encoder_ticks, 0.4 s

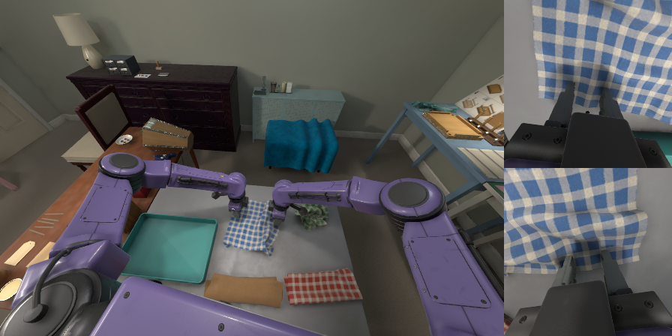R joints 93 6 49 81 -63 -59 -4, 477 -15 14, 1 0 -100, 100 1 1, 42. L joints 86 38 61 97 -79 -69 -7, 469 165 14, 0 0 -100, -100 -1 0, 40. Torso joints 776. Base. Camera 125 18 730, 65 15 -75, 23 -97 0
3108,2115,2609,2973,1329,1374,2001,42,3022,2477,2738,3152,1144,1260,1963,40,776,0,0,2048

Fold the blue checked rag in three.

3110,2125,2603,2980,1326,1379,1994,42,3019,2474,2739,3145,1152,1259,1956,43,776,0,0,2048
